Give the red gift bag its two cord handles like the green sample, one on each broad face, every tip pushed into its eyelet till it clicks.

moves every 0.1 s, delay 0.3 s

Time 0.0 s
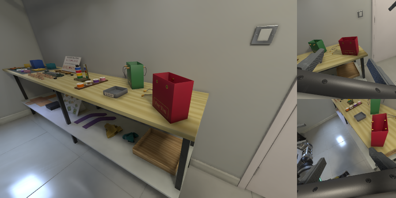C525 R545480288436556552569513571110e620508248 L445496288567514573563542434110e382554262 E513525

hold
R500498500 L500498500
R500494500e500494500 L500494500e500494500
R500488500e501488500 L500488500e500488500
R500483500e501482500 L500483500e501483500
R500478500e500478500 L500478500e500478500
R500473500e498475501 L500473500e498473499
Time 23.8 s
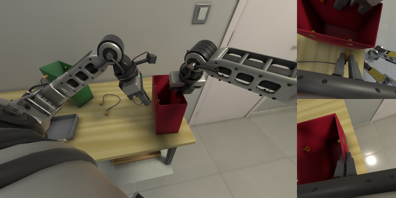C544 R534577343496591541600500509002e585526267 L503574327542591504509500400011e420563314 E533544

hold
hold
hold
hold
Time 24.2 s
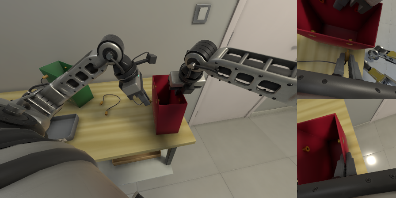C544 R534577343496591541600500509002e585526267 L503574327542591504509500400011e420563314 E533544

hold
hold
hold
L505500501
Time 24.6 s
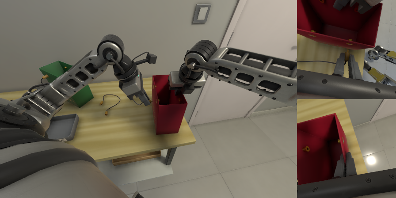C544 R534577343496591541600500509002e585526267 L503574327542591504509500400011e420563314 E533544

L509499501501500500500
L508499500
L505500500
R499500500500501501500 L505500500500500499500
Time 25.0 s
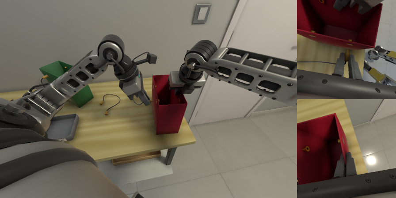C544 R535577343496591541600500509002e585526267 L504574327542591504509500400011e421563314 E533544

R497500500500502501500 L505500501
R494500500500503501500 L507500501500500498500
R491500499500504501500 L510499501500500497500
R487500499499505502500 L513499500500501495500
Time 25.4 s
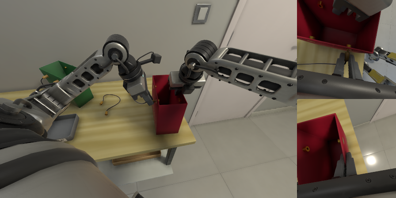C544 R535577343496591541600500509002e585526267 L506574327542591504509501400011e424564316 E533544

R484500498499506502500 L516499500
R482501497499506502500 L517499500500501494500
R480501497499505502500 L518499500
L517499501
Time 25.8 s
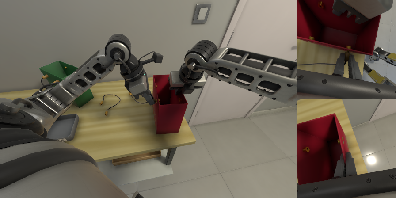C544 R535577343497591541600500506003e585526267 L507574328541591504509501400011e425564316 E533544

R480502496
R484502496500500501500 L510499500500500495500
R489502497500497500500 L505499499500500497500
R494502497500495500500 L500499499500500498500
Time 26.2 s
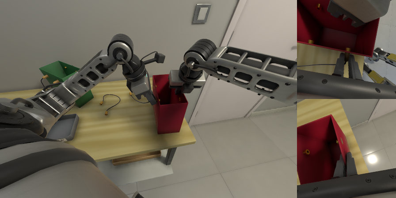C544 R535577344498591541600501502004e584526268 L509574328541591504509500400011e427565317 E533544

R499502498500496500500 L497500499500500499500e492495498
R501500500500498500500 L497500500500500500500e491491500
R502500500 Le493490502
hold
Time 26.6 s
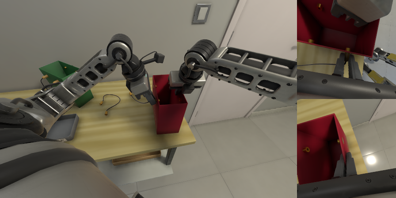C544 R535577343496591541600500508003e585526267 L508574327542591504509500400011e426564317 E533544

R501500500 L500500501
R501500500500500500500
hold
hold
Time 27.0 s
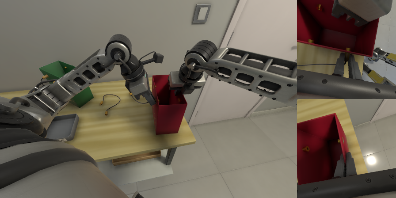C544 R534577343496591541600500509003e585526267 L508574327542591504509500400011e424561317 E533544

hold
hold
hold
hold
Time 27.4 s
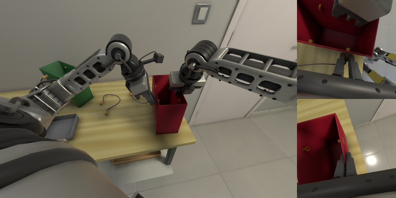C544 R534577343496591541600500509003e585526267 L508574327542591504509500400011e424561317 E533544

hold
hold
hold
hold
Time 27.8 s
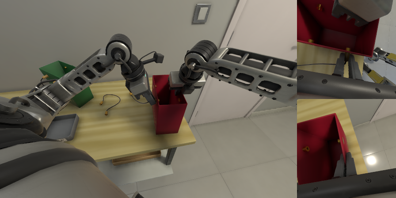C544 R534577343496591541600500509002e585526267 L508574327542591504509500400011e424561317 E533544

hold
hold
hold
hold
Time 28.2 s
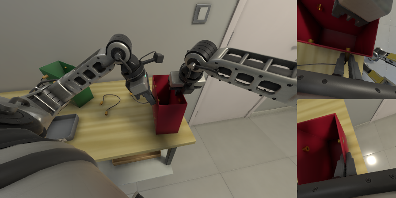C544 R535577343496591541600500509002e585526267 L508574328542591504509500400011e424561317 E533544

hold
hold
hold
hold
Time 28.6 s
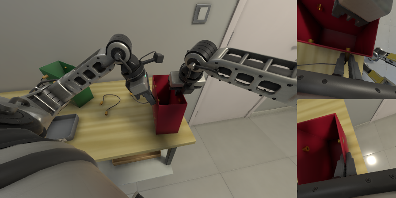C544 R535577343496591541600500509002e585526267 L508574328542591504509500400011e424561317 E533544

hold
hold
hold
hold
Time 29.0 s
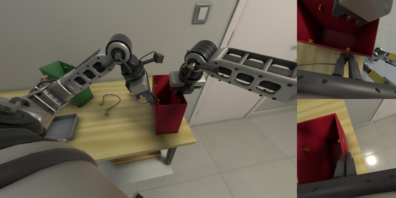C544 R535577343496591541600500509002e585526267 L508574328542591504509500400011e424561317 E533544

L500500500500500500529
hold
hold
hold
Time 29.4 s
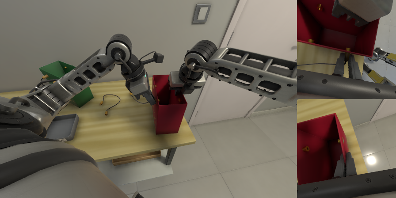C544 R535577343496591541600500509002e585526267 L508574328542591504509500400011e424561317 E533544

hold
hold
L498499500
L492496500
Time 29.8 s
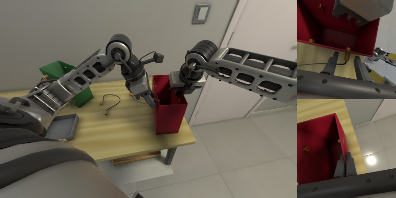C544 R535577343496591541600500509003e585526267 L508574328542591504509500400040e424561317 E533544

L485493501
L477492507500498500500
L474494514500494500500
L478499518500488500500
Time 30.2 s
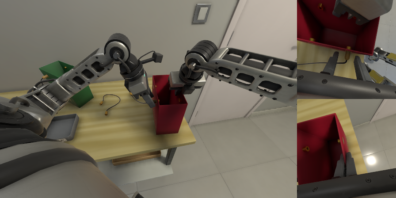C544 R535577343496591541600500509002e585526267 L507573328542591504509500400040e422560317 E533544

L484504519500483500500
L488506519500481500500
L490506519500481500500
L491506519500481500500
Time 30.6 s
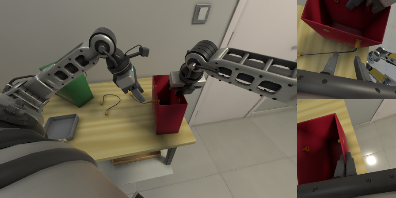C544 R535577343496591541600500509002e585526267 L497571333541591508519500402040e412554312 E533544

L492507519500481500500e499504497
L492507519501481500500
L492507519501481500500
L492507519500481500500
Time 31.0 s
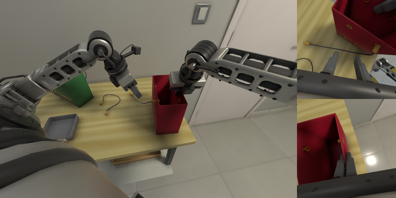C544 R535577343496591541600500509002e585526267 L492574341538591519546500411040e409553310 E533544

L493507519500481500500
L493507519500481500500
L493508519500481500500
L493508518500482500500
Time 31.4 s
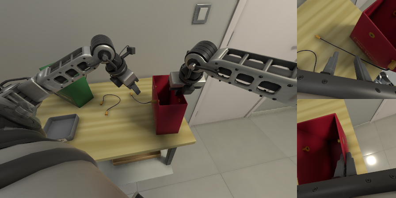C544 R535577343496591541600500509002e585526267 L489577349531591529569500428040e409555309 E533544

L494508518500482500500
L494508519500481500500
L493508519500481500500
L493509518500481500500
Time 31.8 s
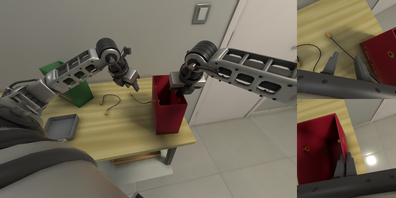C544 R535577343496591541600500509002e585526267 L486581357521591536587500450040e412557311 E533544

L493509518500481500500
L494510518500481501500
L494510518500481501500
L494511517500481500500e510500507
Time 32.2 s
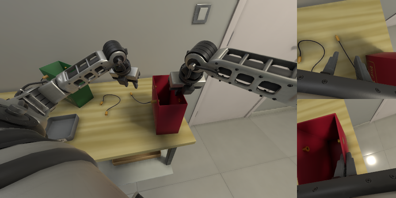C544 R535577343496591541600500509002e585526267 L483584366510591541597499477040e417561313 E533544

L494512516500481500500e506495508
L494513516501481500500e507495508
L495514515501482500500e509497507
L496516513500485500500e508497506
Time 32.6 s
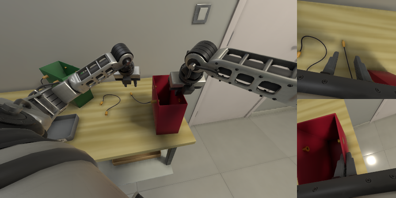C544 R535577343496591541600500509002e585526267 L480589373498591541600500505040e423563315 E533544

L496517510500488500500
L497517508500492500500
L498515506500496500500
L499509504
